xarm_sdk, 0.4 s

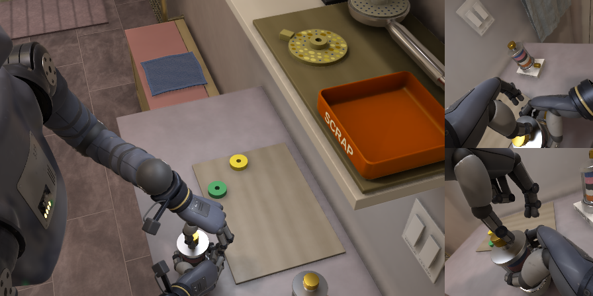R 353 111 81, -15 90 -42, 99 17 0, 59, tips 17 7 124, 21 80 125, 5 83 125, -12 83 121, -27 81 110. L 385 72 156, -1 0 -100, -96 27 1, 44, tips 16 -11 125, 23 -71 125, 6 -69 125, -10 -43 56, -22 -42 51. Camera 379 -590 1140, 5 70 -72, 100 -9 -2
right.set_servo_cartesian([353.4, 111.1, 81.1, 179.4, -65.3, 100.0])
right.set_gripper_position(521)
right.move_thumb(16.7, 7.4, 123.9)
right.move_index(21.4, 80.1, 125.3)
right.move_middle(4.6, 82.6, 125.0)
right.move_ring(-12.0, 83.3, 121.5)
right.move_little(-27.5, 81.2, 109.5)
left.set_servo_cartesian([385.1, 72.4, 155.6, 179.7, -0.2, -105.8])
left.set_gripper_position(392)
left.move_thumb(16.0, -10.5, 125.2)
left.move_index(23.3, -70.6, 125.2)
left.move_middle(6.2, -68.9, 125.1)
left.move_ring(-10.0, -43.2, 55.8)
left.move_little(-21.9, -41.7, 51.0)

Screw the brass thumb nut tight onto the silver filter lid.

right.set_servo_cartesian([354.5, 110.0, 76.2, 180.3, -64.9, 99.2])
right.set_gripper_position(391)
right.move_thumb(13.8, 43.5, 117.0)
right.move_index(20.3, 66.1, 123.4)
right.move_middle(4.5, 72.0, 123.3)
right.move_ring(-12.4, 78.8, 121.3)
right.move_little(-27.3, 81.4, 109.5)
left.set_servo_cartesian([354.9, 104.6, 154.6, 179.9, -0.2, -89.5])
left.set_gripper_position(318)
left.move_thumb(14.5, -20.9, 124.5)
left.move_index(23.2, -70.2, 125.7)
left.move_middle(6.2, -70.4, 125.1)
left.move_ring(-10.0, -41.7, 59.8)
left.move_little(-21.9, -41.2, 54.5)
